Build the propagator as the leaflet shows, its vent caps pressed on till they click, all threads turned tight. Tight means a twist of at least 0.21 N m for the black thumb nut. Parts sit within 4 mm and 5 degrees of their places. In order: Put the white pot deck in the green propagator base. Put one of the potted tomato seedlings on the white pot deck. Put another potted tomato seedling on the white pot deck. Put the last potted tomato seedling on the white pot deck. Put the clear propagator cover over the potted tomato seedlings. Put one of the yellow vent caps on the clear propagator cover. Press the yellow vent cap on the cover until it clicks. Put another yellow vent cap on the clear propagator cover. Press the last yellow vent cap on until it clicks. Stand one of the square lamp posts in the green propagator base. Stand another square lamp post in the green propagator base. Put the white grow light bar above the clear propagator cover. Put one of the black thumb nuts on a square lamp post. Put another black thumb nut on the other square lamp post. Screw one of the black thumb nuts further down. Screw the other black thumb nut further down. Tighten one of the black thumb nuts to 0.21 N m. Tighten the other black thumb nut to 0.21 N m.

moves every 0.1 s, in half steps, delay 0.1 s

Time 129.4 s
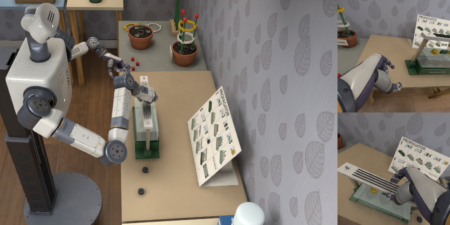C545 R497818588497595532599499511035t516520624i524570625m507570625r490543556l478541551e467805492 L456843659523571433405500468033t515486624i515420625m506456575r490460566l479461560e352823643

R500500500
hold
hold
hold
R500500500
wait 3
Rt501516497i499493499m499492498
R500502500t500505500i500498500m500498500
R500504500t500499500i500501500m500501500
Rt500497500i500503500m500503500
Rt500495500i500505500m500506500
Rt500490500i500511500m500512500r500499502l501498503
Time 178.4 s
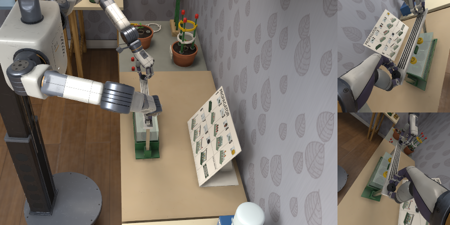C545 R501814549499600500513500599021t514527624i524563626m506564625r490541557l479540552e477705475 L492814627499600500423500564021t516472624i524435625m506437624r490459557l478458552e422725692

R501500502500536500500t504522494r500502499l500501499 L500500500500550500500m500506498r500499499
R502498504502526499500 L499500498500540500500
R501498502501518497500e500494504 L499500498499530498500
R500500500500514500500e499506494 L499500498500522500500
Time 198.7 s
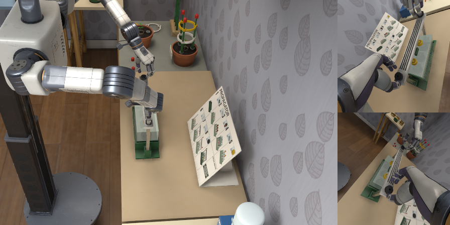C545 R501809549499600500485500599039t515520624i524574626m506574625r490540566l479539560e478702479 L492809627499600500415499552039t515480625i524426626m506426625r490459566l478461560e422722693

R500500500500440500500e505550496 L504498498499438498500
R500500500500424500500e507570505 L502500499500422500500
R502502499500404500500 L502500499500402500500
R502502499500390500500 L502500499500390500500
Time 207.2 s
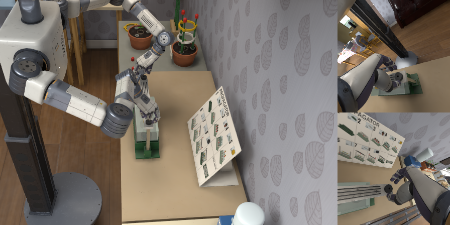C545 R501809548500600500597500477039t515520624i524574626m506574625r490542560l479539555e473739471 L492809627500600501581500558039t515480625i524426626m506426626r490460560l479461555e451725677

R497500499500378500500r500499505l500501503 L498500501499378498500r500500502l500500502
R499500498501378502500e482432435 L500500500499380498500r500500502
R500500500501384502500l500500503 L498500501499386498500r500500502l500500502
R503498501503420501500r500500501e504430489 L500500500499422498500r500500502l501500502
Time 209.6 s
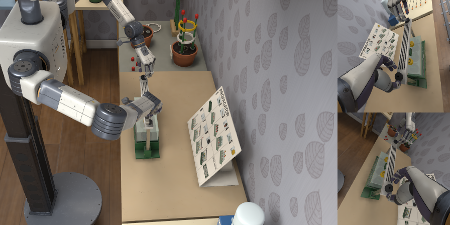C545 R501809548500600500505500600039t515520625i524574626m506574625r490540566l479539559e469728458 L491809627500600500429499570039t515480625i523426626m506426626r490460566l478461560e423720692

R501500502502452499500e495556513 L503498501500452500500
R500500500500442500500 L500502500501442502500e481536502
R499500498500434500500 L502498499500436500500
R500500500500428500500 L501500502500430500500e499542494
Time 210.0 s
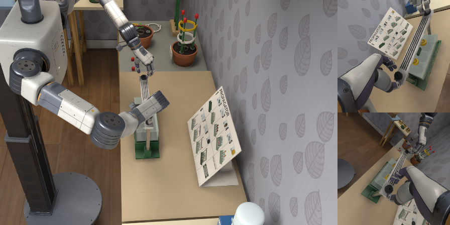C545 R501809548500600500468500595039t515520625i524574626m506574625r490540566l479539559e470737463 L491809627498600500408499540039t515480625i523426626m506426626r490460566l478461560e420726693

R501502502500412500500 L503498501501412497500
R503502501500396500500 L500502500500394500500
R501506502500400500500 L502506499501400497500
R502514499498420501500 L502514499502422499500
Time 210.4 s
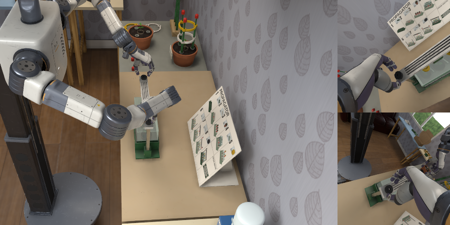C545 R501809549500600501417499555039t515520625i524574626m506574625r490540566l479539559e475739480 L491809627500600499403499476039t515480625i523426626m506426626r490460566l478461560e427737689

R499520498497448499500e513500558 L500520500500448500500
R499522498499472498500 L499524498501472502500
R499514498499488498500 L499518498501488502500
R499508498
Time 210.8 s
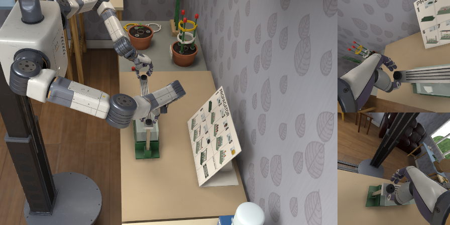C545 R501813549500600501403500525039t515520625i524574626m506574625r490540566l479539559e477740489 L492813627500600499416500445039t515480625i523426626m506426626r490460566l478461560e432743684

R500502500
hold
hold
hold
R502500504500506500500t500506500i500494500m500495500 L500500500502508499500t500495500i500506500m500506500
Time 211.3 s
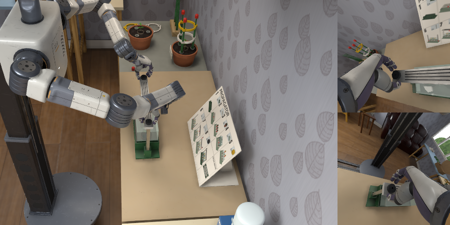C545 R501814548500600500403500524039t515520625i524574626m506574625r490540566l479539559e477740489 L492814627500600499417499445039t515480625i523426626m506426626r490460566l478461560e432743684

R503500505500514500500 L500500500502516499500
R502502504500526500500i500494500m500495500 L501502502502526499500t500495500i500506500m500506500e488480512
R501502502500538500500t500505500i500494500m500495500 L500502500500536500500t500495500i500506500m500506500
R499502498500552500500t500504500i500494500m500495500 L500502500500552500500t500495500i500506500m500506500
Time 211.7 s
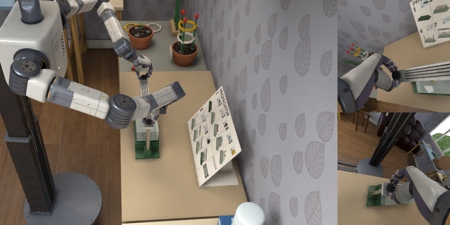C545 R502814549500600500407500537028t515525625i524568626m506569625r490540566l479539559e476741485 L492814627500600501410500457028t515475625i523432626m506432626r490460566l478461560e429740686

R499502498500568500500t500505500i500494500m500495500e483502433 L500500500499568498500t500495500i500506500m500506500
R499502498502584499500t501499499i499499499m500495500 L500500500500584500500t500493498i500504499m500503498
R500502500501596497500i499500499m500495500e472494409 L498502501498596501500t501478492i499510496m499509495r500500498l501499498
R500502500500596500500t502507498i499495498m500499499 L500502500498590501500t503465485i498516493m499515492r500500497e479454517
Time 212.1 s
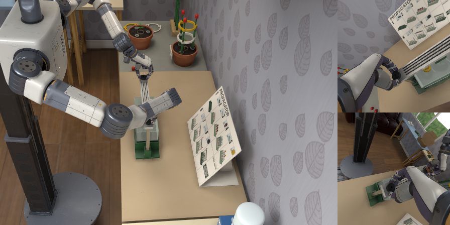C545 R502814549500600500438500578023t514525624i524565626m506563625r490540566l479539559e472741470 L492814627500600501400500507023t516474625i524436626m506436626r490460566l478461560e421732691

R500500500500590500500t503523494i499488497m500494497r500500498l500500498 L501500502497576499500t503463484i497518493m499517492l501500497
R500500500502582499500t505536487i497482494m499488493r500500497 L503498501497564499500m500518492r500500497l501500497
R498498501502572499500t506539483i496479492m499484492l501500497 L501498502500556500500r500500497
R498500501500564500500t507537484i496478492r500500497 L501498502500552500500i497518493r500500497l500500498
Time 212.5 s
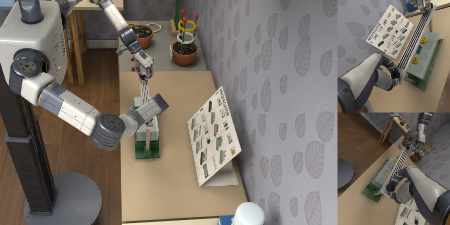C545 R502814549500600499496501600019t512529624i524564625m506562625r490540564l478539557e468736458 L492814627500600500418500557020t516471624i524436625m507436625r490460562l479461556e421726692

R498500501500556500500r500500497l501501498 L500498500500550500500m498518492r500500497l500500498
R498498501500552500500l501501498e487508482 L500498500500550500500
R498500501500552500500r500500497l500500498e477538480 L500500500500552500500r500499497l500499498
R500500500500558500500t509537484l500500498e472556483 L499498498500560500500
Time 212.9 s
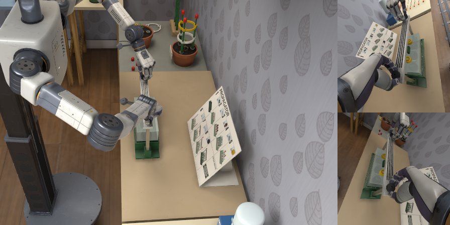C545 R501814549500600499535501594018t511529624i524563626m507562625r491540561l479540555e465737455 L492814628500600500443500582020t516471624i523436625m505436625r490460559l479460554e425725691

R502500499500562500500r499500497l500500498 L499498498500570500500
R503500501500574500500 L499498498498584501500r500499499l500499498e547516477
R503498501499592498500t511537484r500501498l500501498 L502498499498598501500
R501498502499606498500 L502498499497608499500e576516459
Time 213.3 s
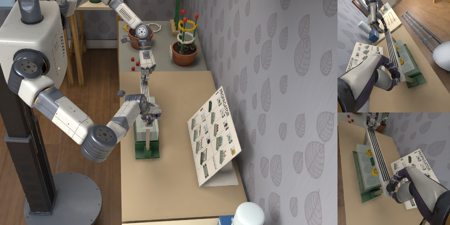C545 R501814549499600500574501567018t510529624i524563626m507562625r490540558l479540552e460749455 L492814627500600500493500600020t516471624i523436625m505436625r490459557l478459552e434729687

R501498502499610498500 L499498498500614500500t502464484r499499499
R499498503500612500500t512537483r499501499l500501499e507564583 L499498498500616500500
R499500503500610500500e514546593 L499498498500612500500
R499500503497604499500e514536598 L500498500501606502500
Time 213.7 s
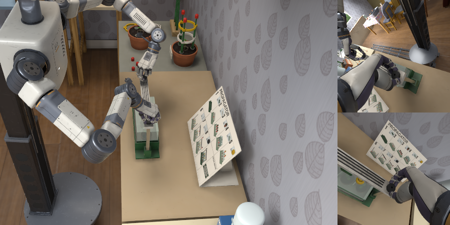C545 R502814549499600501600501495018t510529624i524563626m507562625r490541556l478542551e461762469 L492814627500600499567501574020t516471624i523436625m505437625r490458556l478459551e450731677

R497498504497596499500t513537483r500502499 L500498500503598501500
R497498504498586501500 L497498499503588501500t499464484r500499499l500499500
R497500504499578503500e507516574 L497498499502578499500
R498500505499568503500e540462556 L498498501502568499500t497464484m501515493
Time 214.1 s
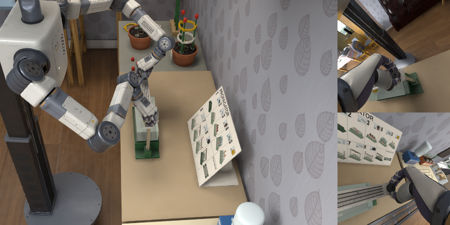C545 R502814549500600501577500436018t508529623i525562626m507563625r490543556l478542551e461769486 L492814627500600499599501517020t519472624i523436625m505438625r490457556l478458551e459732668

R498500505498558501500t517537483i496479491m499482491e558428543 L499498503502560499500
R499500503498550501500e548432535 L499498503501550502500t495464484
R498498501499540503500t521536484i495479491e529456528 L499498503501538502500
R499498503499528503500e517474521 L498498505502524499500
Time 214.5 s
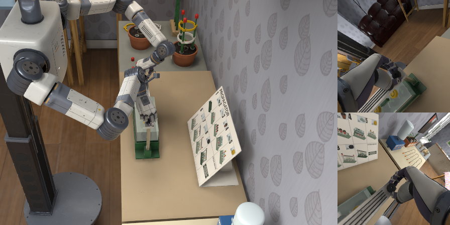C545 R502814549501600501547500412016t505531623i527561625m508563625r490543555l478542551e470756493 L492814626499600499598501478019t517471624i523435625m507439625r490457556l478458551e462731664

R499498503t522536483i493479491m497481491 L499498507502512499500t497464484i498520493m499512494
Rt523536483
hold
hold
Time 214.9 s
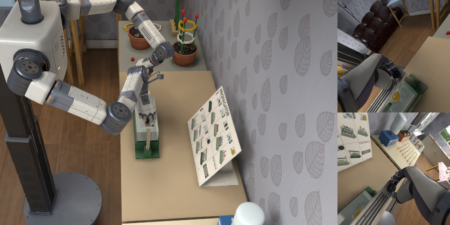C545 R502814549501600500540500408017t506530623i524562625m507563625r490543555l478542551e471755494 L492814626499600499596501471019t517471624i524435625m506439625r490457556l478458551e463731664

Rt514522494i498487496m498489496 L499498503t497479493i499511497m500507497
R499496503t501503500i500498500m500499500 L498496501500500500500t500498500i500501500m500501500
R499492503t499498500i500502500m501502500 L498492501t500502500i500498500m500498500
R498486501t499497499i499504499m501504499e509482500 L499486503t499504500i500496500m500496500
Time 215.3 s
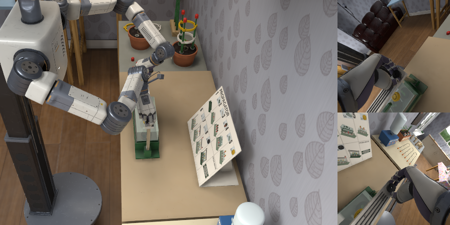C545 R502814549501600500540500408020t506529624i525563626m507564626r490543555l478542551e471755494 L492814626499600499596501471021t518473625i524434626m506439625r490457556l478458551e463731664

R496464497t503491499i500509499m501508499r500499502l500499501e522454494 L496462506500502500500t499508499i500491499m500489499r500501502l500501501
R494444487t507483500i500517499m500517499r500498504l500498504e527434483 L490442516t498514499i500485499m500481499r500502504l500501503e487464524
R483442455t507487501i499513500m499512500r500497505l501498506e521432452 L472440547500500500500t498511500i500490500m500486500r500501503l500501504
R469452422t505494501i499507500r500499506l500500504e508440421 L452454581t499506500i500496500m500493501r500501506l501502506
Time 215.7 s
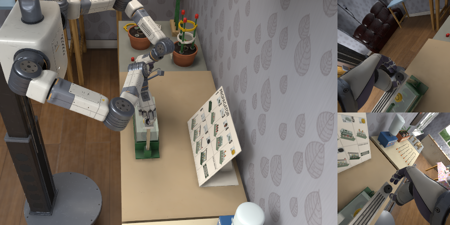C545 R501805547501600500539500408045t510517623i525577625m508577625r490542558l478540553e476743489 L491805629499600499595501470045t516483624i524422625m506424624r490459558l477459553e459725670

R459466402t503500501l500500502e501434404 L439468600
R457474396r500500504l500500502e494422405 L437478604t500499500r500500504l501500503
R461482405r500500502e490422418 L441484595r500500502l501500502
R467486418t501500500r500500502e484438430 L450486582r500500502
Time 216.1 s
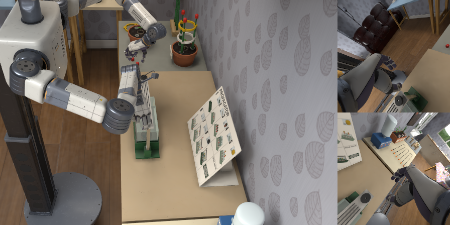C545 R493799527501600500539500408051t514514624i524580625m507580625r490541564l478540557e475728470 L478799649499600499596501470050t515486624i524421625m506421625r490459564l478460558e441720684

R474490437499500503500r500500502l501500501 L463490562
R482492453l501500501 L473492546l500501501
R491496473 L486496527r500501501
Rl500499501
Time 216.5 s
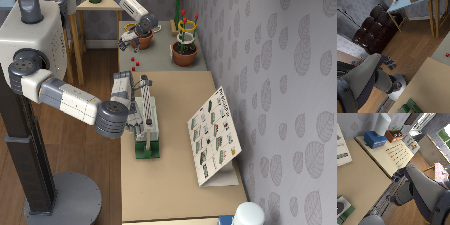C545 R488796515500600500539500408051t515514624i524580625m507580625r490540566l479540558e471724461 L470797661499600499596501470050t515486624i524421625m506421625r490459565l479461559e431719689

hold
hold
L500500500
hold
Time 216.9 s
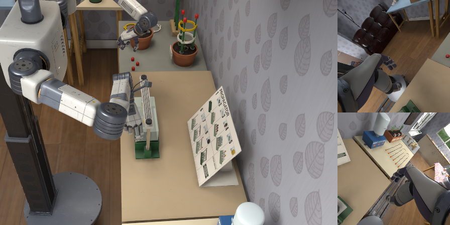C545 R488796515500600500539500408051t515514624i524580625m507580625r490540566l478539559e471724461 L471797662499600499596501470050t515486624i524421625m506421625r490460566l478461560e431719689

hold
hold
hold
hold
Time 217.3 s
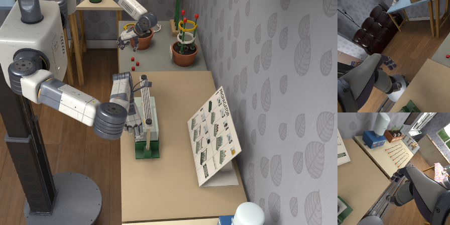C545 R488796515500600500539500408051t515514624i524580625m507580625r490540566l478539559e471724461 L470797661499600499596501470050t515486624i524421625m506421625r490460566l478461560e431719689

hold
hold
hold
hold
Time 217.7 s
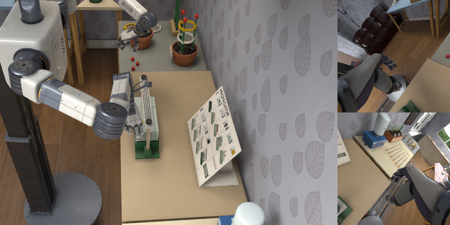C545 R488796515500600500539500408051t515514624i524580625m507580625r490540566l478539559e471724461 L470797661499600499596501470050t515486624i524421625m506421625r490460566l478461560e431719689

hold
hold
hold
hold
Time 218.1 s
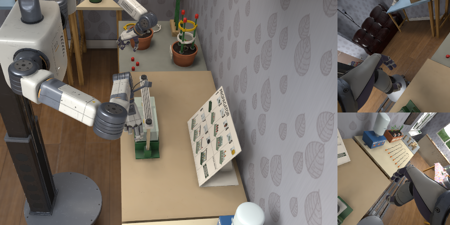C545 R488796515500600500539500408051t515514624i524580625m507580625r490540566l478539559e471724461 L470797661499600499596501470050t515486624i524421625m506421625r490460566l478461560e431719689

done
